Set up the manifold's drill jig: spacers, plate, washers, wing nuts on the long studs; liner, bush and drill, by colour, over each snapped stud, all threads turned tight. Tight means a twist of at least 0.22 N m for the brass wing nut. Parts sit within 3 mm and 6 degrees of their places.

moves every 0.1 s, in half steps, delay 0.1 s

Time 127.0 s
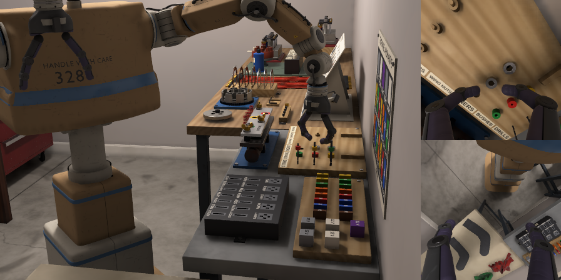C517 R413556546500600500582500557126t500426646i500574647e355480544 L573630639500600500560500420035t500526630i500475630e530523630

L497520502e505528494
L497536502i500505500e509548492
L497528502i500505500
Lt500499500i500505500
Lt500504500i500505500
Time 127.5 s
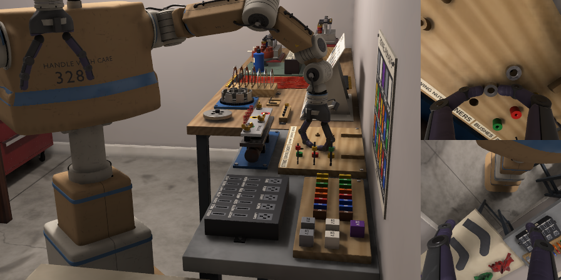C517 R414556546500600500582500557126t500426646i500574647e355480544 L573636639500600500560500420021t500519630i500481630e530529628

Lt500502500i500501500
L497498499t500498499i500504498
Lt500492497i500509495
Lt500491496i500512494
Lt500493497
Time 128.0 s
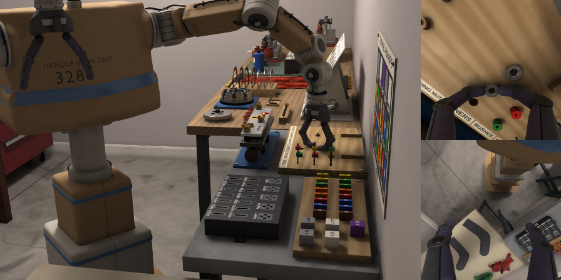C517 R414556546500600500582500557126t500426646i500574647e355480544 L573636639500600500560500420017t500519629i500485629e530529628

L497490502t500493497i500511495
L498484501
L497474499
L496464501
L486450505500496500500
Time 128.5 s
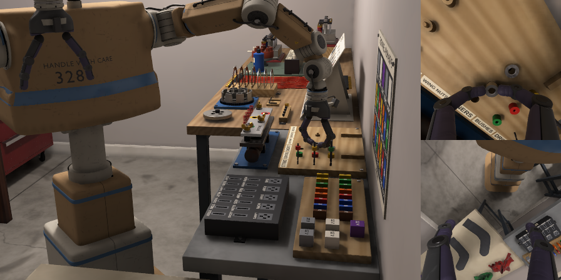C517 R414556546500600500582500557126t500426646i500574647e355480544 L573633639500600500560500420017t500518629i500485630e530528628

L475438513500494500500
L450432527500488500500
L427428538500484500500
L411434547498480501500
L406444550499480503500
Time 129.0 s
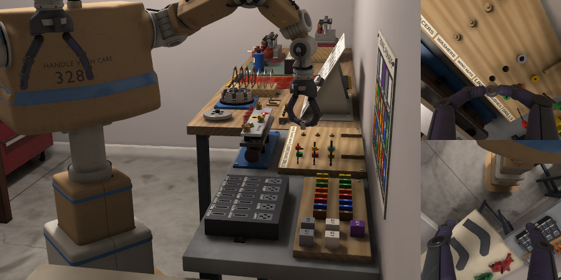C517 R413556546500600500582500557126t500426646i500574647e355480544 L562617645501600499568499426017t500518629i500485630e523514625

L399450555501478502500e463446499
L399456555501478502500e465450502
L403468553501480502500e473462507
L408480549501480502500
L431500538502484503500
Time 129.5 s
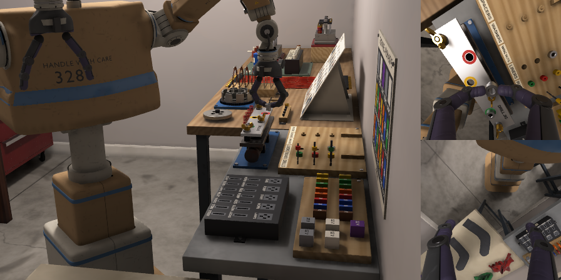C517 R413556546500600500582500557126t500426646i500574647e355480544 L537606659502600499580498440017t500518629i500485630e514500625

L452514526501490504500
L475516513
hold
hold
hold
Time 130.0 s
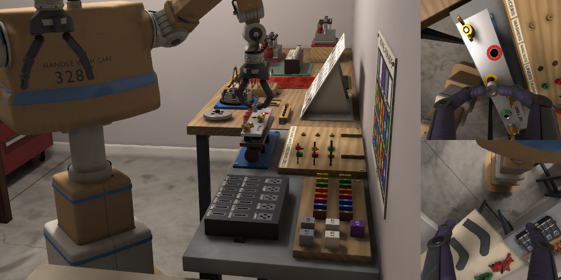C517 R414556546500600500582500557126t500426646i500574647e355480544 L529609664500600500584500446017t500518629i500485630e515500627

L497510502513500491500
L497522502525500483500
L494518502524500486500
L489510502516498491500e480508470
L487510509514496495500e492442552
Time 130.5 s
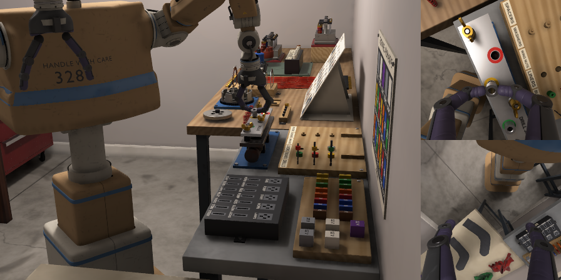C517 R413556546500600500582500557126t500426646i500574647e355480544 L529612664508599514584501446017t500518629i500485630e512506617

L496502501510500493500e497402616
L503496491e501422621
L503496491499502498500e504460594
L499498496487500506500e510484571
L500500500479500512500e516494562
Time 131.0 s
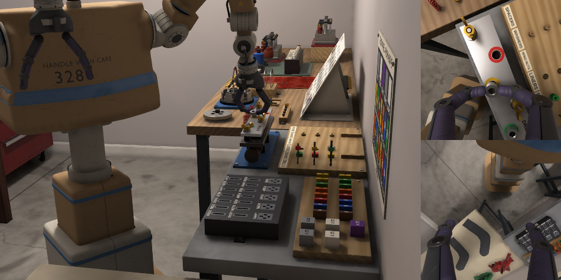C517 R413556546500600500582500557126t500426646i500574647e355480544 L529613664511598517584500446016t500518629i500485629e512490639

L502502506474500515500e520502557
L500502507476502514500e519508545
L499500506486502507500
hold
hold
